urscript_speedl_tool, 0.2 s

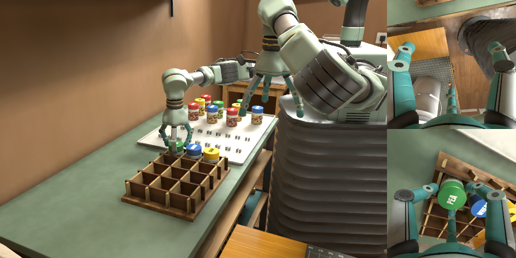R -66 502 1087, 0 100 1, 84 0 -55, 59, tips 0 -37 146, 33 19 146, -32 19 146. L 199 267 820, 0 100 0, 7 0 100, 142, tips 0 82 147, 71 -41 147, -71 -41 147. Base. Camera 594, 0 37 93, 100 0 0

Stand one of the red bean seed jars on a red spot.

speedl(in_tool([0.001, 0.001, -0.012, 0.00, 0.00, 0.00]), a=5) # right
rq_move(140) # right
set_thumb([0.000, 0.004, 0.005]) # right
set_index([0.000, 0.000, 0.000]) # right
set_middle([0.000, 0.000, 0.000]) # right
speedl(in_tool([0.000, 0.000, 0.000, 0.00, 0.00, 0.00]), a=5) # left
rq_move(0) # left
set_thumb([0.000, 0.000, 0.000]) # left
set_index([0.000, 0.000, 0.000]) # left
set_middle([0.000, 0.000, 0.000]) # left
set_base([0.000, 0.000, 0.00])
